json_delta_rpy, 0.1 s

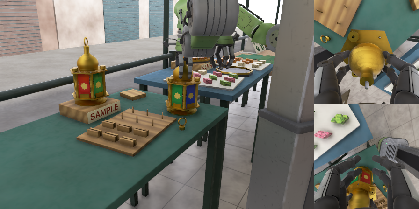R 460 -135 195, 0 -1 -100, -99 -11 0, 26, tips 19 -21 146, 18 21 147, -18 21 147, -18 -21 146. L 474 48 173, 0 0 -100, 94 -33 0, 72, tips 19 44 146, 18 -44 146, -18 -44 146, -18 44 146. Base. Camera -495 582 422, 87 -37 -34, -39 -92 0

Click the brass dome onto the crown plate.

{"left": {"position": {"x": -0.1, "y": 0.0, "z": -3.5}, "grip": 0.45}}
